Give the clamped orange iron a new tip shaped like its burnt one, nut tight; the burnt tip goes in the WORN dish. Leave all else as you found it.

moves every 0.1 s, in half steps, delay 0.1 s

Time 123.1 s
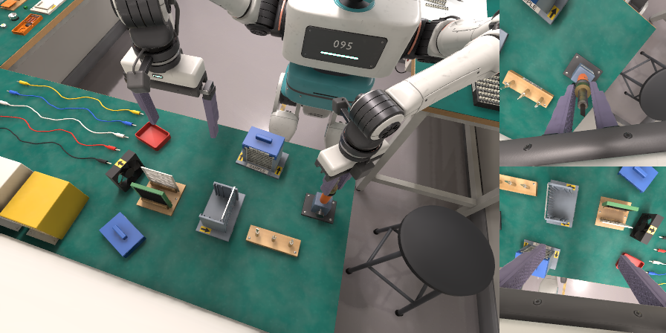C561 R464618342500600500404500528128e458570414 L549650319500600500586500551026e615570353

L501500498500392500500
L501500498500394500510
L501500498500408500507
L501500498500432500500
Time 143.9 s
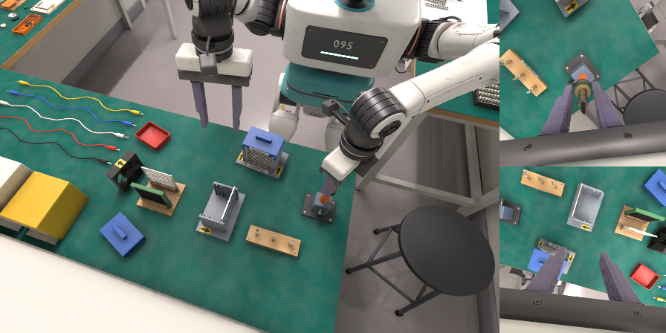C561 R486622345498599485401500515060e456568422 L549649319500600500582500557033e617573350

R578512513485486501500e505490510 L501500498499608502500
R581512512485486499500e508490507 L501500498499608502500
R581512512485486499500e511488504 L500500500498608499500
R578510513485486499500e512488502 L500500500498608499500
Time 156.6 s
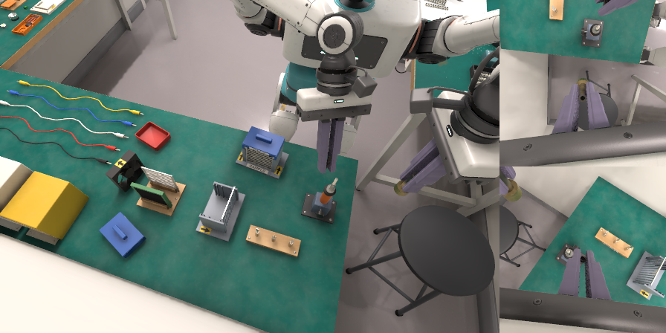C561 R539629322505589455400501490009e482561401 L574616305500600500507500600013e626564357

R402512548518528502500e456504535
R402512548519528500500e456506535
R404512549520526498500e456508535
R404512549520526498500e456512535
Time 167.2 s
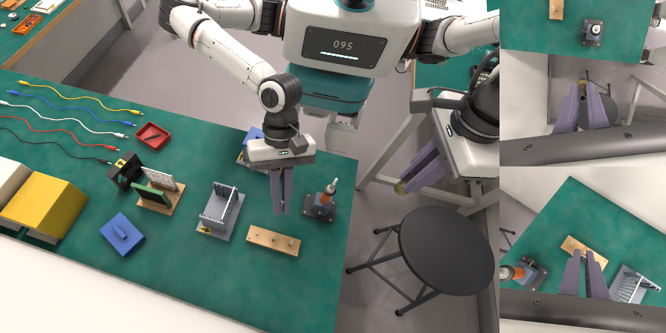C561 R519645304506586450401500488009e463585393 L574616305500600500507500600013e626564357

R570438529500494500500
R570442529500494500500
R570452529
R570470529502496501500
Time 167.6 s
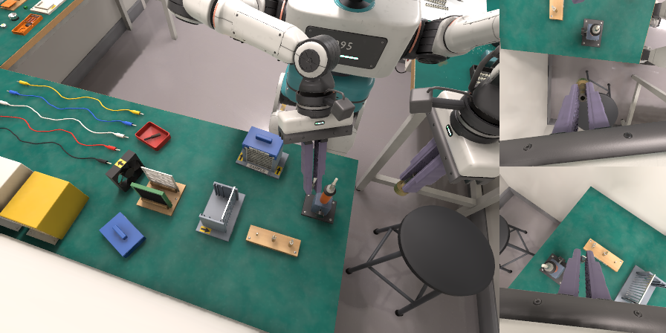C561 R535632311508586450401500484009e471577393 L574616305500600500507500600013e626564357

R567488528500496500500
R551500522500496500500
R534504516
R516504508
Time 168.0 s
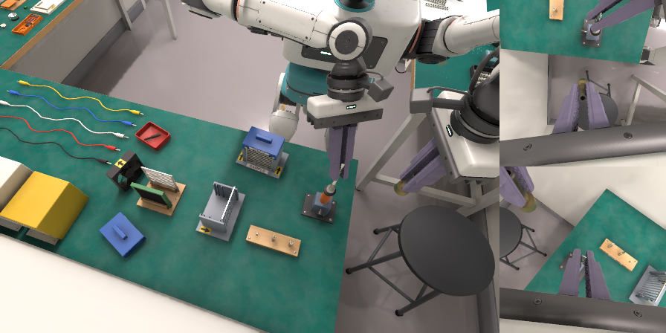C561 R548629317509587451402499481009e479573391 L574616305500600500507500600013e626564357

R506502502
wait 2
R500502500
R500506500
R498510499
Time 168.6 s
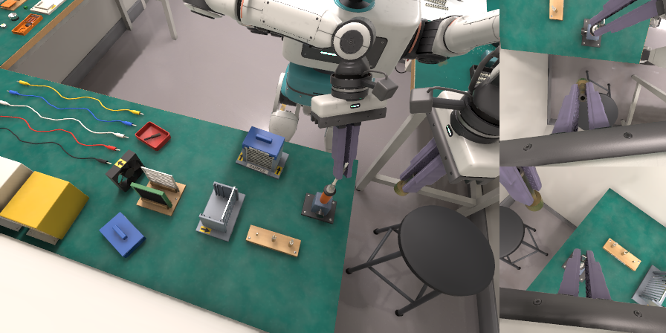C561 R549630317509587451402500481009e480573391 L574616305500600500507500600013e626564357

R498510499
R500510500
R500510500
R500510500
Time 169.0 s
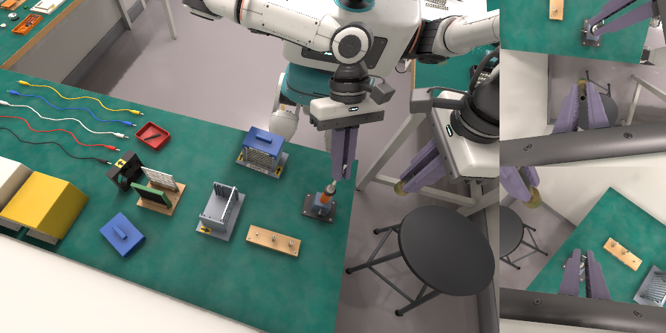C561 R549632317509587451402499481009e479574390 L574616305500600500507500600013e626564357

R500510500
R500510500
R500510500
R500510500
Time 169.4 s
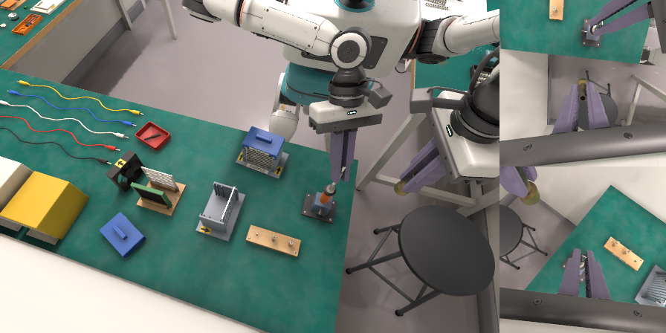C561 R549634317509587451402499481009e479574390 L574616305500600500507500600013e626564357

R500510500
R500510500
R500510500e499498502
R500510500e499498502
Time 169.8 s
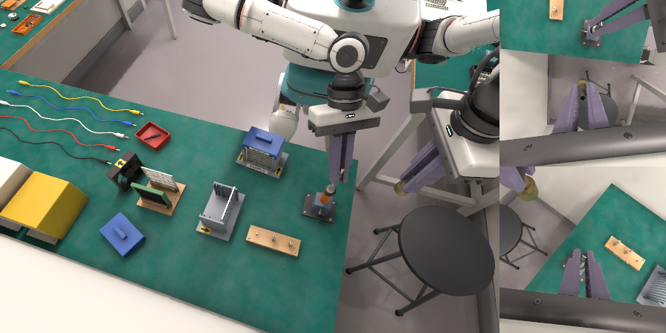C561 R549637317509587451402499481009e479575389 L574616305500600500507500600013e626564357

R500510500e497500501
R500510500
R500510500
R500510500
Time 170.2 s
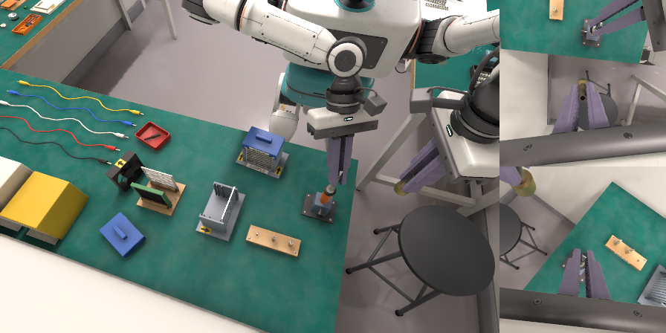C561 R549639317509587451402500481009e479575389 L574616305500600500507500600013e626564357

R500510500
R500508500
hold
hold
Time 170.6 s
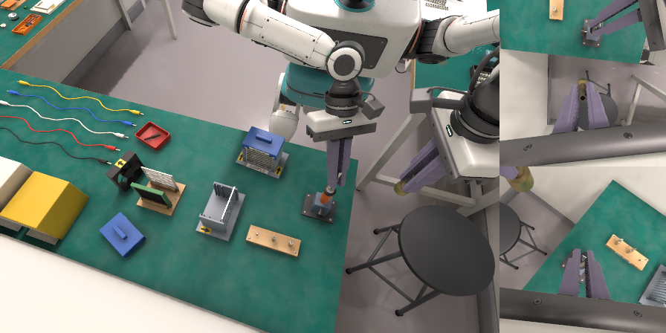C561 R549641317509587451402499481009e479576389 L574616305500600500507500600013e626564357

R500500500501500498515
hold
hold
hold
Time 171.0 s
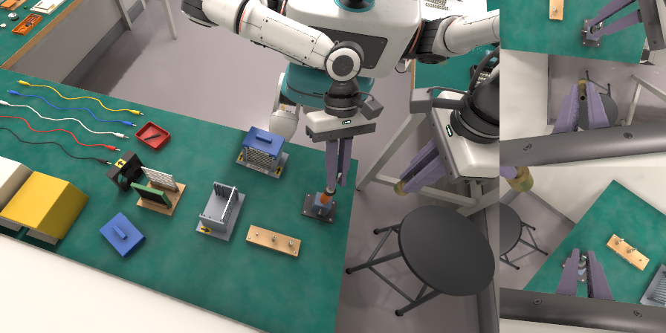C561 R549641317510587451402500481023e479576389 L574616305500600500507500600013e626564357

hold
hold
hold
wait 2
R500490506
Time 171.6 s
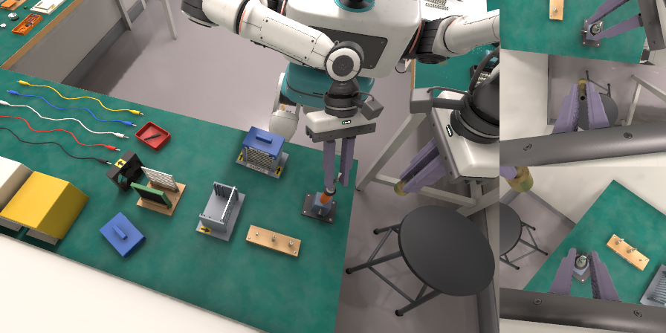C561 R549641317510587451402500481024e478576389 L574616305500600500507500600013e626564357

R497476514 L497500501
R495458526 L487500508500498500500
R492448540 L471500517500496500500
R487458561 L447500530500494500500
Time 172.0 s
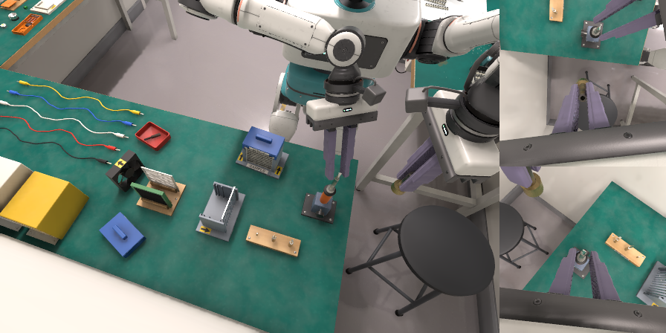C561 R548634321510587451402500481024e477574391 L572616306500600500506500600013e625564357

R483474577500500500540 L426500542500492500500
R483490585500500500540e468478548 L416502547500490500500
R482500587500500500540 L416506547499488502500
R484502581502500501540 L439522534
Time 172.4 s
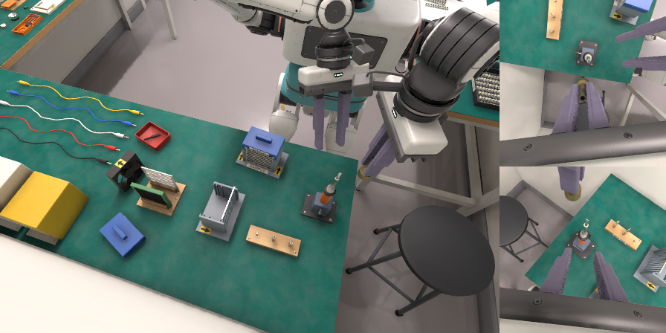C561 R545629339510586450402500481050e470569401 L555616315501600500499500600013e616563360

R485502571502500501540 L468540518502496501500
R490502552502500501540 L487546506
R494502534502500501528 L497542501
R498500518 L500536500
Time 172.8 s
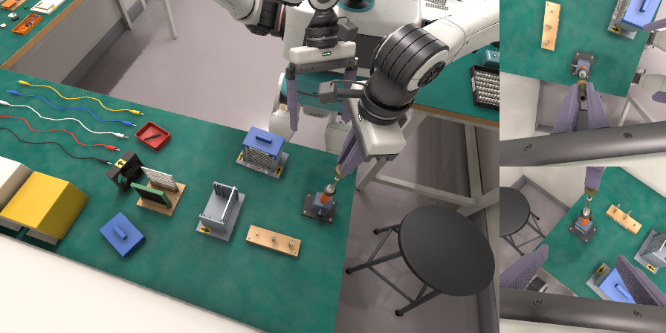C561 R542630353510586450402500481127e464568409 L549625319500600500496500600013e611563360

L500530500
L500516500
hold
hold
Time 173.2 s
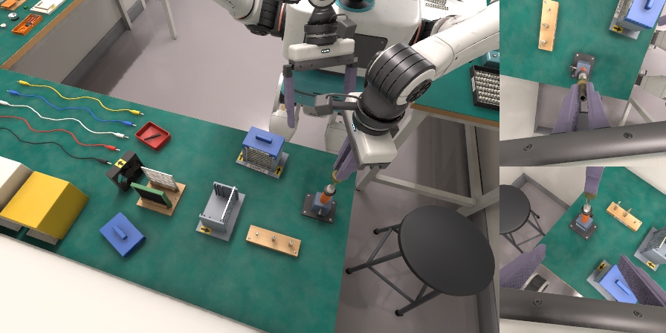C561 R542630354510587451402500481128e464567410 L549630319500600500496500600013e613564358

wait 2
L503502499
L503506499
L500510500
L500512500
L500510500
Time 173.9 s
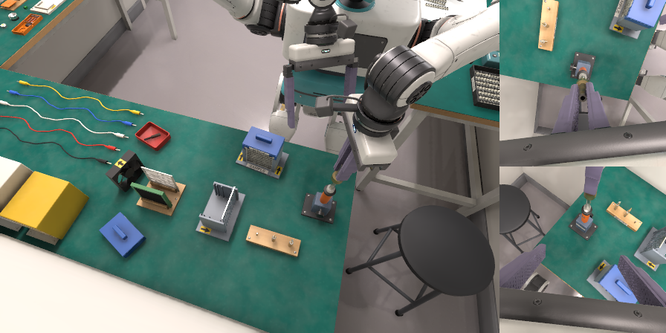C561 R542630354510587451402500481128e464567410 L549631319500600500496500600013e613565358

L500510500
L500510500
L500510500
L500510500
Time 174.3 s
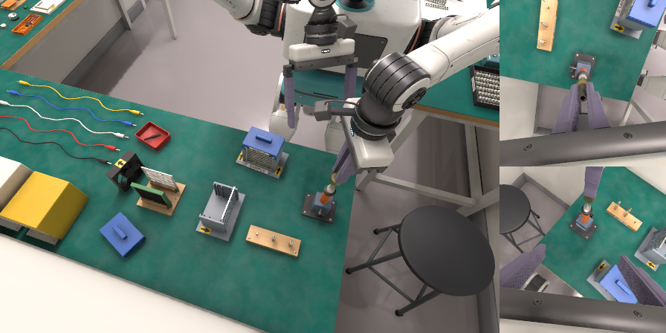C561 R542630354510587451402500481128e464567410 L549633319500600500496500600013e613565357

L500512500
L500512500
L500510500
L500510500
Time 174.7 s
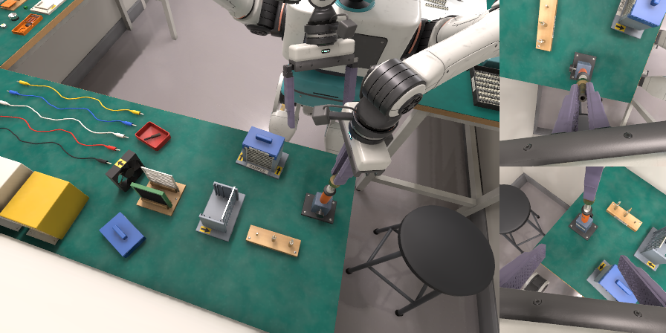C561 R542630354510587451402500481128e464567410 L549636319500600500496500600013e614566357

L500510500
L500510500
L500510500
L500510500
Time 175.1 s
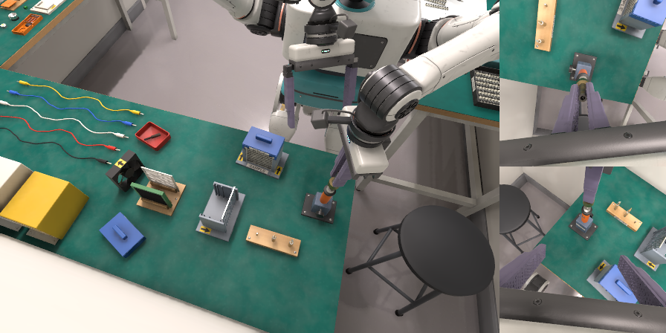C561 R542630354510587451402500481128e464567410 L549638319500600500496500600013e614566356

L500510500
L500510500
L500510500
L500510500
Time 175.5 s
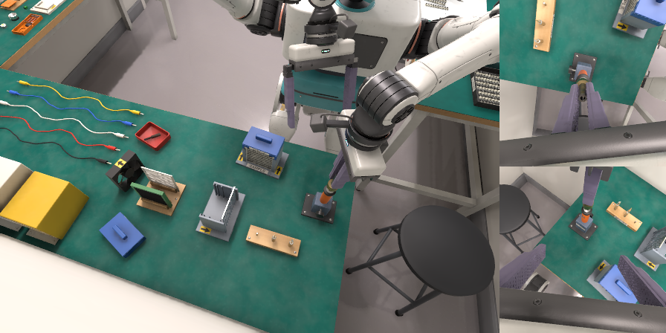C561 R542630354510587451402500481128e464567410 L549641319500600500496500600013e614567356

L500510500
L500510500
L500510500
L500506500
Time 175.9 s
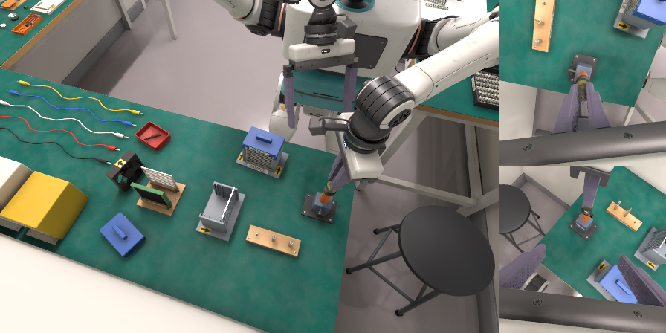C561 R542630354510587451402500481128e464567410 L549643319500600500496500600013e614567355

hold
hold
L500500500
hold
L500500500500500500522
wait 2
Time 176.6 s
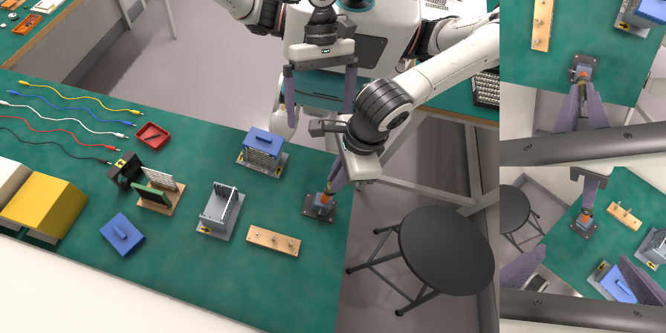C561 R542630354510587451402500481128e464567410 L549644319500600500496500600013e614567355

hold
hold
hold
L500506500
L500514500
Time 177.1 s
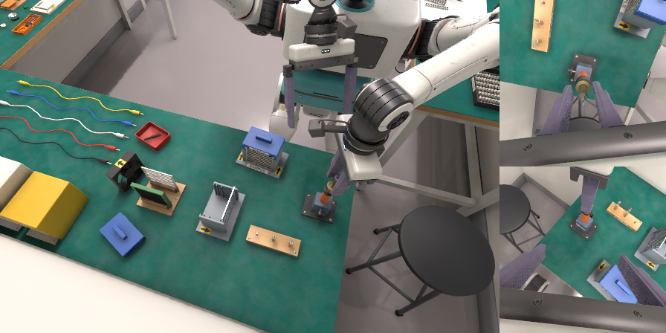C561 R542630354510587451402500481128e464567410 L549644319500600500496500600035e614567355

L500520500e497500501
L500522500
L500516500
L500508500
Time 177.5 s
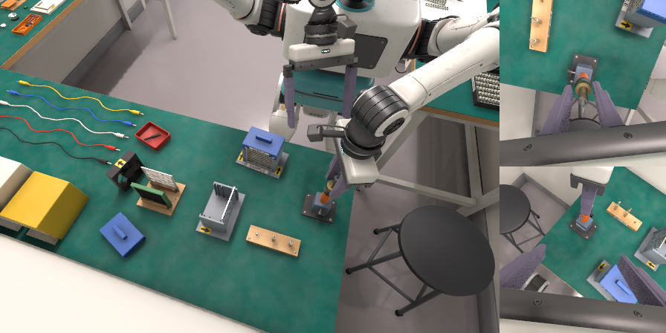C561 R542630354510587451402500481128e464567410 L549648319500600500496500600035e614568355

hold
L500500500500500500465
hold
hold
hold
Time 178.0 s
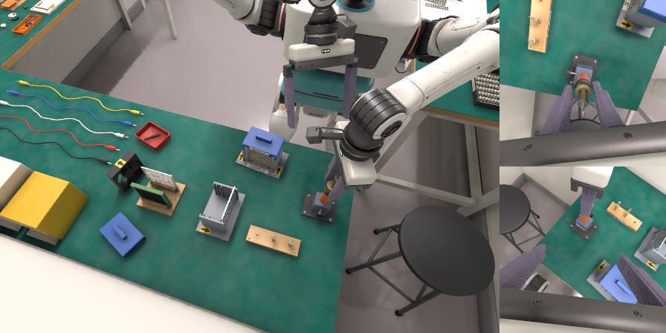C561 R542630354510587451402500481128e464567410 L549649319500600500496500600035e614568355

hold
hold
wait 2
L501500498498516499500
L501500498498536499500
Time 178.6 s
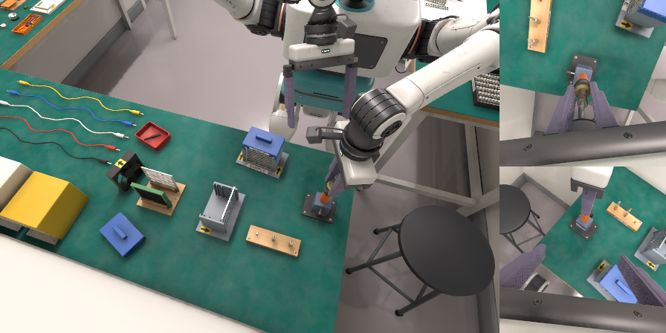C561 R542630354510587451402500481128e464567410 L549649319500600500497500600025e614568355

L500500500500564500500
L500500500499592502500
L500500500499604502500
L500500500500604500500
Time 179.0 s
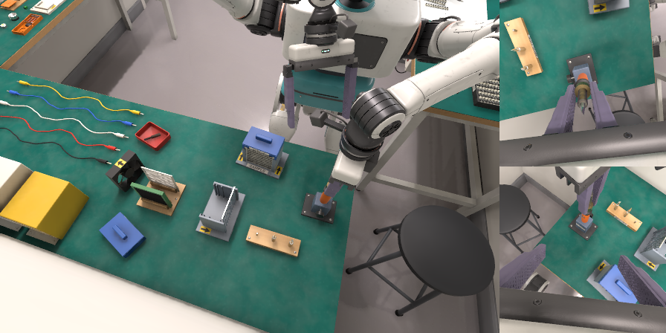C561 R542630354510587451402500481128e464567410 L549649319500600500552500586025e616571352

L500500500500604500500
L500500500500606500500
L500500500500606500500e508518488
L500500500499606502500
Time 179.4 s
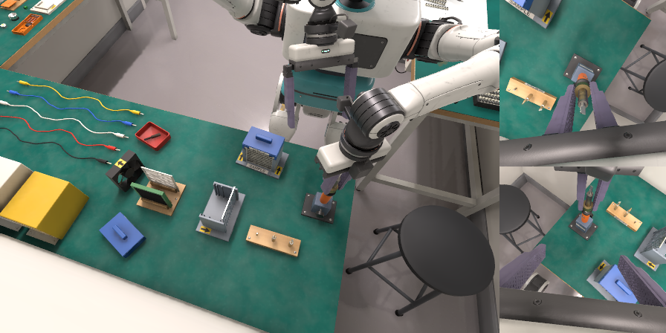C561 R542630354510587451402500481128e464567410 L549649319500600500598500522025e618576348

L500500500500606500500
L500500500500604500500
L500500500499604502500
L501500498500606500500e505516491
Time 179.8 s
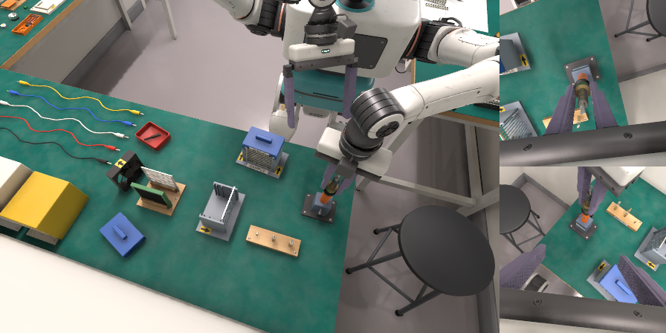C561 R542630354510587451402500481128e464567410 L549649319500600500583500444025e619581345

L501500498500606500500
L501500498500606500500
L501500498500606500500
L501500498500604500500
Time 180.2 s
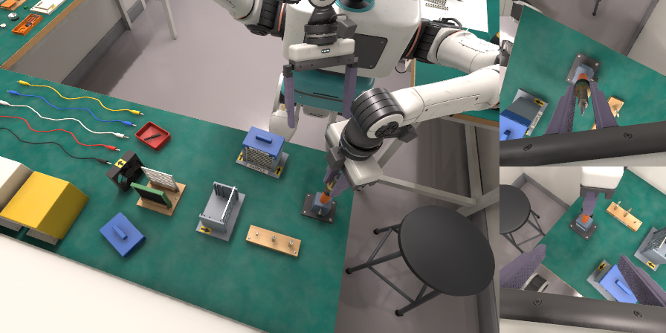C561 R542630354510587451402500481128e464567410 L549649319500600500516500401025e620585343

L501500498500604500500e502512494
L501500498500606500500
L501500498500606500500
L501500498500604500500
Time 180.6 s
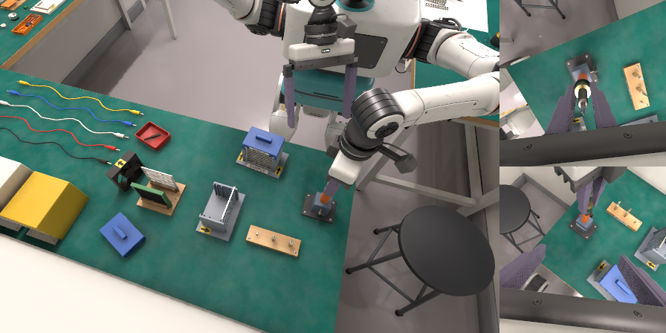C561 R542630354510587451402500481128e464567410 L549649319500600500439500420025e621588341

L501500498500604500500
L501500498500606500500e499510497
L501500498500606500500
L501500498500606500500
